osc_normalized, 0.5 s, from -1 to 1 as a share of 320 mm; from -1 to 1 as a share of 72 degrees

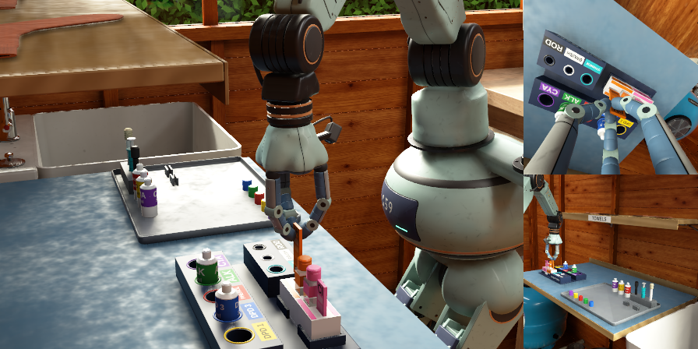R 411 358 126, -4 2 -100, -1 100 2, 0, tips 0 -7 146, 8 5 146, -7 4 147. Base. Camera 718 1226 512, -27 -91 -32, -96 29 -1

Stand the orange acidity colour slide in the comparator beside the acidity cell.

[0.000, 0.000, -0.055, 0.008, -0.010, 0.003, 1.00, 0.000, 0.000, 0.000, 0.000, 0.000, 0.000, 0.000, 0.000, 0.000, 0.000, 0.000, 0.000]
